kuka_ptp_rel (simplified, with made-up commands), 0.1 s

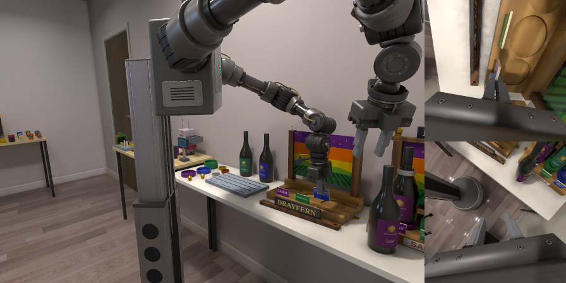R joints 111 48 -125 105 -52 21 -127, 506 -293 391, -3 34 -94, 99 10 0, 40. L joints 65 14 -100 70 -64 -24 100, 538 145 114, 12 5 -99, 69 71 12, 4. Torso joints 912. Base. Camera 215 -918 542, -12 97 -19, 99 11 -4

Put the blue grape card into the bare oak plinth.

L: PTP_REL {A1 -0.69, A2 -1.16, A3 -0.36, A4 -2.84, A5 1.20, A6 0.54, A7 -1.55}
L: GRIP(4.5)
